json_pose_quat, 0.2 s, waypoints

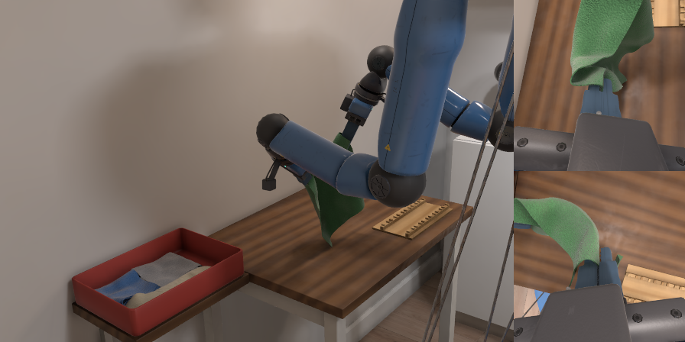R 483 -105 266, 39 16 -91, 44 -90 4, 6. L 504 29 207, 22 -67 -71, -96 0 -29, 2. Base. Camera -381 1066 702, 67 -66 -33, -72 -70 -5
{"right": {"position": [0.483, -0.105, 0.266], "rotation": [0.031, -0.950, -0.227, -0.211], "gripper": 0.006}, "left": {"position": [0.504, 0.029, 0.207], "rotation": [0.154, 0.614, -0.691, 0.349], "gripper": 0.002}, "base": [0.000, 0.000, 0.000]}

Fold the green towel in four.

{"right": {"position": [0.482, -0.110, 0.255], "rotation": [0.037, -0.941, -0.260, -0.211], "gripper": 0.002}, "left": {"position": [0.500, 0.039, 0.225], "rotation": [0.105, 0.629, -0.700, 0.322], "gripper": 0.000}}
